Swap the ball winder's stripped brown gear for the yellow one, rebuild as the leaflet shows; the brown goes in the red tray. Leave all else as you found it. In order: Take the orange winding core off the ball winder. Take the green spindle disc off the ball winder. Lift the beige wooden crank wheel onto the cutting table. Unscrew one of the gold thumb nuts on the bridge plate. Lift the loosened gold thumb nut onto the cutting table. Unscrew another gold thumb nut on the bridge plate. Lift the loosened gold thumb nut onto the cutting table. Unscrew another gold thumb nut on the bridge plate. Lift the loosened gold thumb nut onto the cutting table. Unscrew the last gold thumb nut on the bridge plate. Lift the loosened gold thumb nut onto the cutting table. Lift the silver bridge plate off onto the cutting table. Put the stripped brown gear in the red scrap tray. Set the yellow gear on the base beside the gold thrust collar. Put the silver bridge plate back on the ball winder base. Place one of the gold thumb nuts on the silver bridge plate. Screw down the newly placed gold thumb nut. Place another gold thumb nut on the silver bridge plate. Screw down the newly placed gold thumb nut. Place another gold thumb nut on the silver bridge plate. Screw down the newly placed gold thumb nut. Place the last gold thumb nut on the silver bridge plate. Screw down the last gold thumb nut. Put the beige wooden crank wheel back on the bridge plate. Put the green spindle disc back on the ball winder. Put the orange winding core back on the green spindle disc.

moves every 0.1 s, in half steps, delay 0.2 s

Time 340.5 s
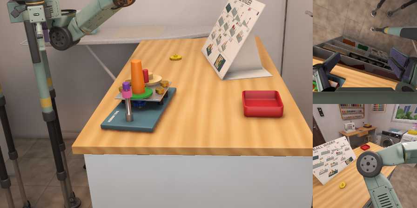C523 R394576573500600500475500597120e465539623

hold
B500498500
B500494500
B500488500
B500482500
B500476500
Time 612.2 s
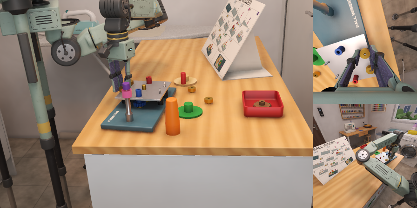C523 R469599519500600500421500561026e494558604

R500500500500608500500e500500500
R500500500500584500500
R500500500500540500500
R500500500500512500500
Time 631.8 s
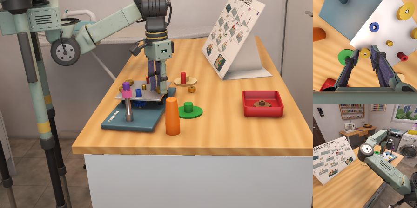C523 R498598511500600500446500584033e491549600

R498498499498380499500e502502501
R500500500500380500500e500498500
R500502500500380500500e501504498
R500500500500378500500e500500500
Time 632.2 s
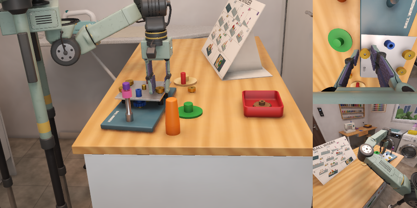C523 R498598511500600500401500512033e491549601

R500498500500380500500e502504501
R500500500500378500500e499498502
R500502500500380500500e500502500
R500500500500380500500e500498500
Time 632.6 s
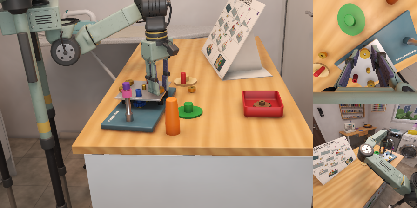C523 R498598511500600500429500429033e491550601

R500498500500380500500e503504500
R500500500500380500500e500500500
R500502500500380500500e500502500
R500500500500378500500e498498499
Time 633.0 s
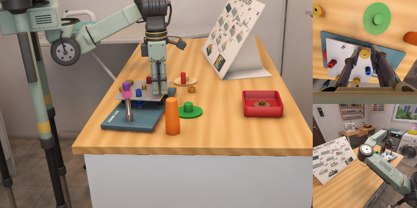C523 R498598511500600500510500400033e492550601

R500500500500380500500
R500500500500406500486
R500498500500452500500
hold
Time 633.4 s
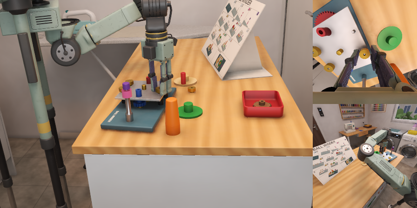C523 R498599511500600500583500444033e491548601

hold
hold
hold
R503500500500500500492
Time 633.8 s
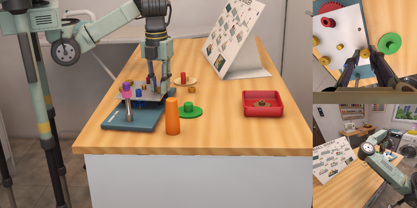C523 R497598511500600500589500454026e490546601

hold
R503500500500528500500
R503500500500574500500e514530499
R503500500500608500500
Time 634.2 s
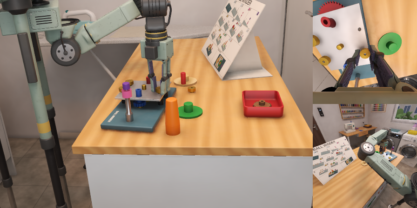C523 R497598511500600500588500452026e490546601

R503500500500620500500
R503500500500624500500
R501500498500626500500
R501500498500622500500e513538490
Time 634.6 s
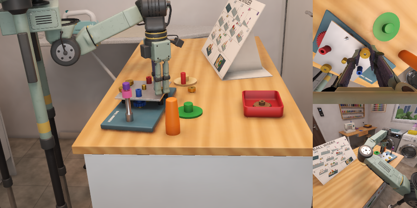C523 R497598511500600500530500404026e493552600

R501500498500626500500e505516497
R501500498500624500500
R501500498500624500500e501504498
R501500498500624500500e499496502
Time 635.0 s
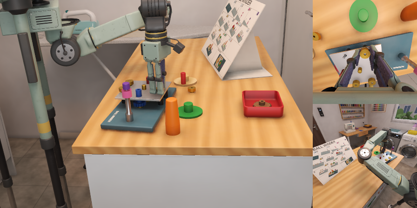C523 R498598512500600500444500417026e495558599

R501500498500624500500
R501500498500622500500e499494502
R501500498500622500500
R500500497500624500500e500500500
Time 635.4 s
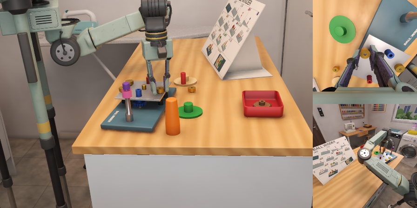C523 R498598512500600500400500492026e495559599

R500500500500622500500e498496499
R500500500500620500500e499498502
R500500500502622501500e497492500
R500500500502622501500
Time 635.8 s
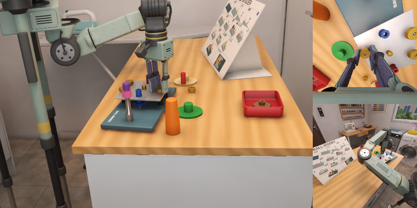C523 R498598511500600500431500572026e495558599

R500500500500620500500e500500500
R500500500500620500500e500498500
R500500500500620500500
R500500500500622500500e498496499
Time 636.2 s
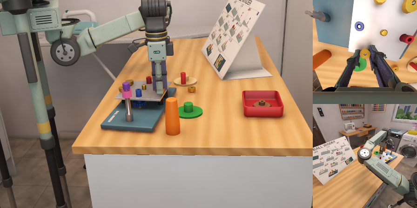C523 R498599511500600500513500599026e495558599

R500500500500622500500
R500500500500596500510
R502500501500548500507
hold
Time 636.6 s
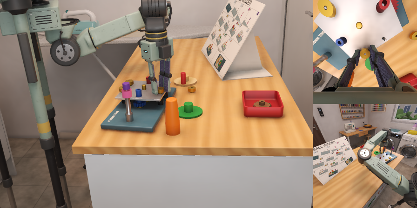C523 R498599511500600500585500553026e495559599

hold
R498500499500474500500
R498500499500426500500
R500500500500390500500
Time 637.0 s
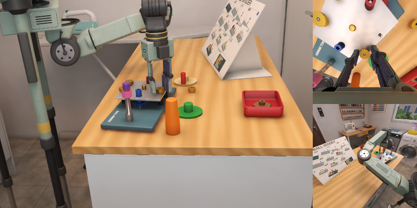C523 R498599511500600500589500545033e495560599

R502500501500380500500
R500500500500380500500e484456507
R500500500500380500500
R500498500500380500500e490478502
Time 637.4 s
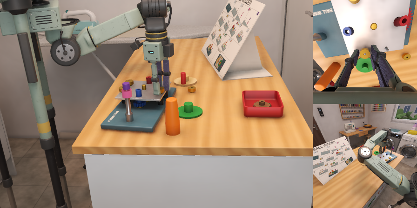C523 R498599511500600500532500595033e494555600

R500498500500378500500e499496502
R500500500500378500500e502502501
R500500500500380500500e500500500
R500500500500382500500e500502500
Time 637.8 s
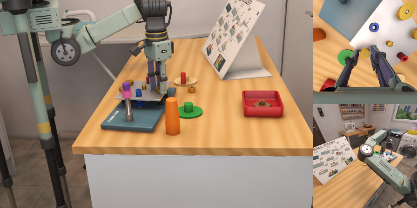C523 R498598511500600500446500584033e491550600

R500500500498378499500e500500500
R500500500498378499500e502502501
R500500500500380500500e500500500
R500500500500382500500e501502498
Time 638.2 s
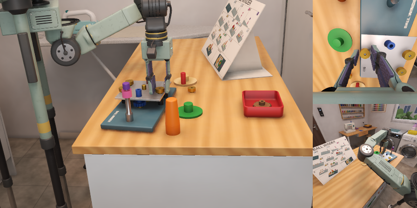C523 R498598511500600500401500510033e491550601

R500500500500382500500e501502498
R500500500500380500500e500502500
R500500500500380500500e500500500
R500500500500382500500e497492500
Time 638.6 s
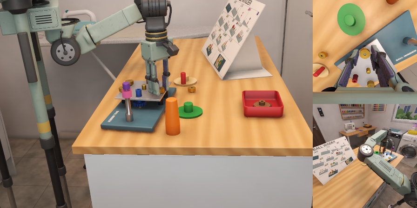C523 R498598511500600500429500429033e492550601

R500500500500382500500e500498500
R500500500500378500500e498498499
R500500500500378500500e501504498
R500500500500380500500
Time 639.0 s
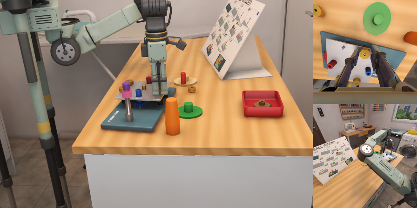C523 R498598511500600500511500401033e491549601

R500500500500382500500e500498500
R500500500500408500500e503506500
R500502500500454500500
hold
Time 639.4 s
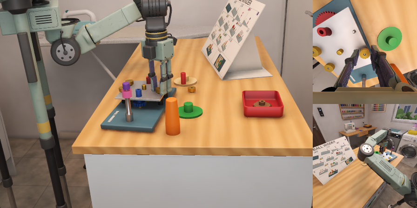C523 R498598511500600500583500444033e491548601

hold
R500500500500500500500
hold
hold
R500500500500500500486
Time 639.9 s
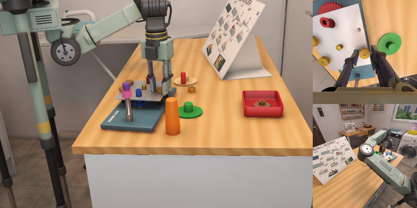C523 R498599511500600500589500454033e491549601

hold
hold
hold
hold
R501498498500500500492
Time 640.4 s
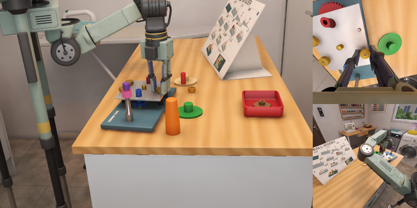C523 R498599511500600500589500454026e491549601

R501498498500528500500
R501498498500574500500
R501498498500608500500
R501498498500620500504e516542493
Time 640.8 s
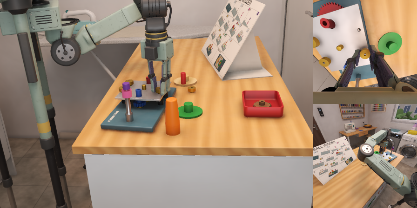C523 R498599511500600500585500448025e491549601

R501498498500620500500
R501498498499622502500
R501498498499622502500e501504498
R501498498500620500500
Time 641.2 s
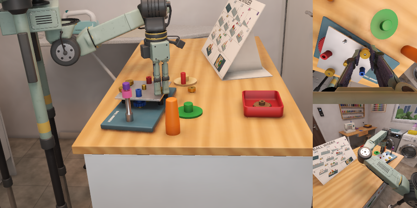C523 R498599511500600501518500402025e494557599

R500498500500620500500e499496502
R500498500500620500500e499496502
R500498500500622500500
R500498500500624500500e500500500
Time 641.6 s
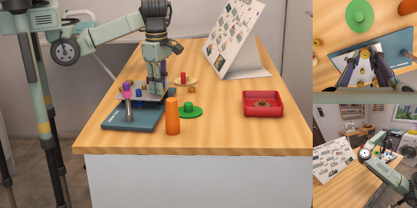C523 R498599511500600500435500424025e495558599

R500498500500622500500
R500498500500622500500e499496502
R500498500500620500500e497492500
R500498500500620500500e499496502
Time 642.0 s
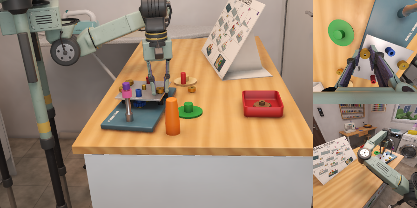C523 R498599511500600500400500504025e495559599

R500498500500620500500e498494499
R500498500502622501500
R500498500502620501500e498496499
R500498500500620500500
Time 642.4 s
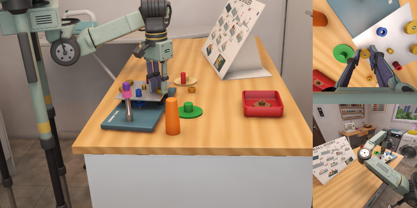C523 R498599511500600500440500580025e495558599

R502498501500620500500e499496502
R502498501500620500500e497492500
R502498501500620500500
R501498498500620500500e504510495
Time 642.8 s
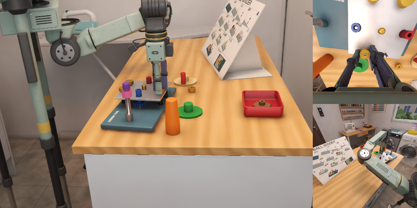C523 R498599511500600500525500597025e495559599

R501498498500594500510e497488500
R501498498500548500507
hold
hold
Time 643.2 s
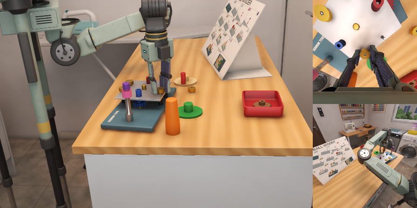C523 R497599511500600500588500548025e495559599

R503498500498498499500
hold
R500498500
hold
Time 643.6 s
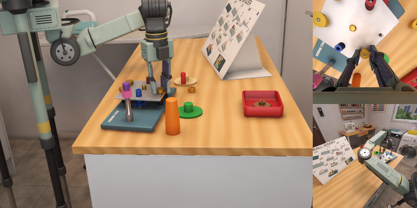C523 R498599511500600500591500542028e495558599

R498500499500474500500
R500500500500428500500
R500500500500396500500
R502500501500386500500
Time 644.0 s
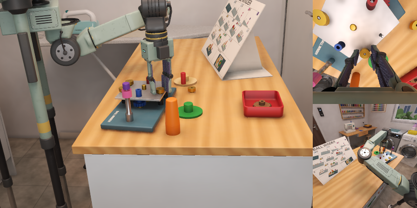C523 R498599511500600500587500549033e495557599

R500500500500386500500e484462507
R500500500500382500500e490478502
R500500500500384500500e496492502
R500500500500386500500e502504501
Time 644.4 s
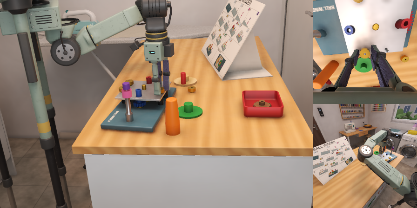C523 R498599511500600500526500597033e492551600

R500500500500386500500e500500503
R498500499500384500500e499498502
R500500500500386500500e500500500
R500500500500386500500e502502501
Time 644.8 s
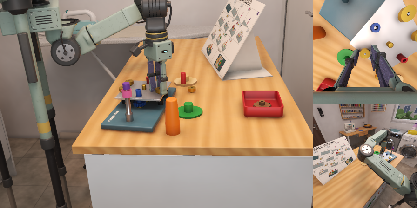C523 R498599511500600500443500582033e492550600

R500500500500384500500e502504501
R500500500500384500500e497494500
R500500500501384498500e500502500
R500498500501384498500e499496502
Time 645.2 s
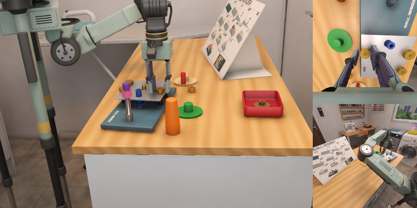C523 R498599511500600500401500512033e492550601

R500500500500384500500e503506500
R500500500498384499500
R500502500500386500500e500502503
R500500500500384500500e500500500
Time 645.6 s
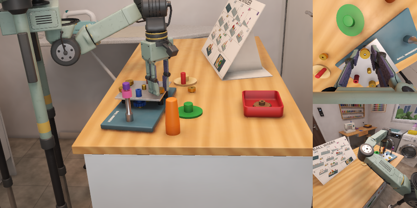C523 R498599511500600500426500432033e492550600

R500500500500386500500e504508498
R500500500500384500500e500500500
R500500500500384500500e500500500
R500500500500384500500e499498502
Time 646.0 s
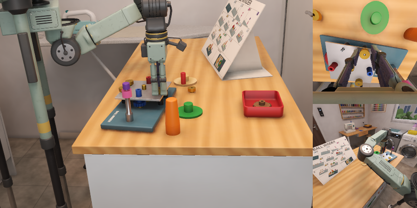C523 R498599511500600500502500400033e491550601

R500500500500410500486
R500500500500454500500
R500498500500488500500
hold
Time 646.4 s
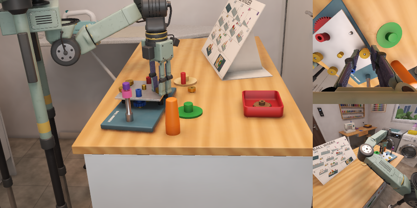C523 R498599511500600500572500431032e491549601

R501498498
hold
hold
hold
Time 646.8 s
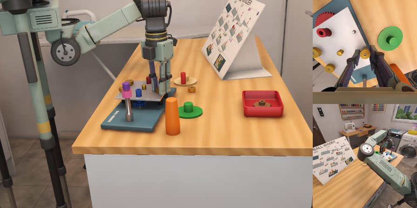C523 R498599512500600500576500435026e491548601

R501498498500526500500
R501498498500568500500
R501498498500600500500e515536495
R501498498500610500500
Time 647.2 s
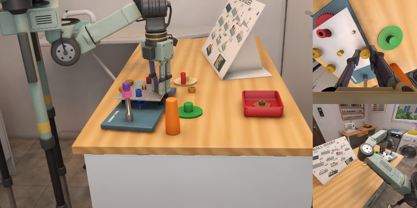C523 R498599512500600500572500430025e491549601

R501498498500612500500
R501498498500610500500
R501498498500610500500
R501498498500612500500e503506497
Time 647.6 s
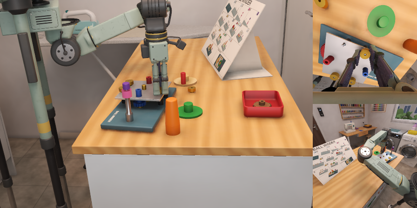C523 R498599512500600500504500400025e494556600

R498498499500610500500
R500498500500610500500e500500500
R500498500500608500500e497492500
R500498500502608501504
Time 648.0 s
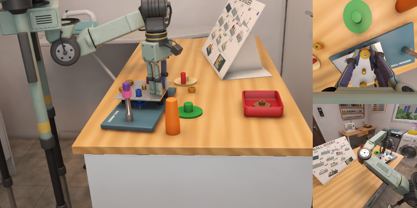C523 R498599511500600500430500429025e495559599

R500498500502610501500e498496499
R500498500500610500500e498494499
R500498500500608500500
R500498500500608500500e499496502
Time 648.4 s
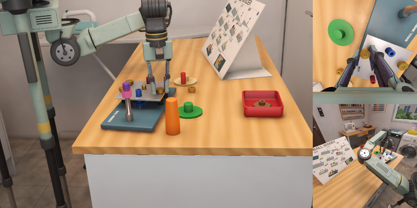C523 R498599511500600500400500502025e495558599

R500498500500608500500
R500498500500610500500e500500500
R500498500500586500500e496486502
R502498501500540500500
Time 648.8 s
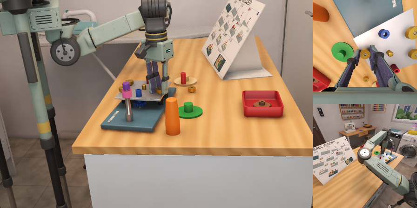C523 R498599511500600500432500573025e495559599

R502498501500512500500
hold
hold
R502498501500518500500
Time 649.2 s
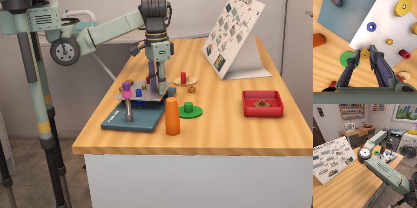C523 R498599511500600500465500594026e494557600

R502498501500536500500
R502498501500544500500
R502498501500546500500
R502498501500546500500
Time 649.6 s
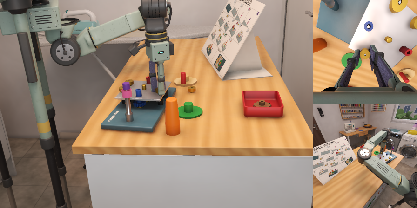C523 R498599511500600500478500597026e495558599

R502498501501546498500e497492500
R502498501501546498500e492476503
R502498501500544500500
R502498501500534500500
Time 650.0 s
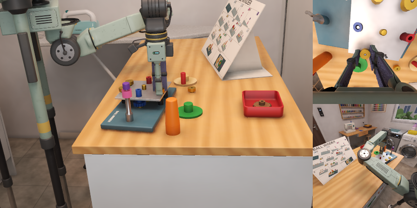C523 R497599511500600500511500599025e495559599

R500500500500490500500
hold
hold
hold
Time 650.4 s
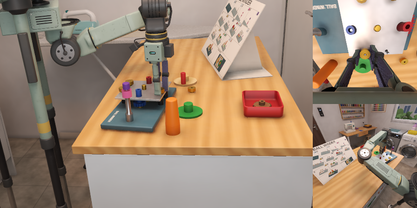C523 R497599511500600500527500596025e495558599

hold
R500500500500498500512
hold
hold
hold
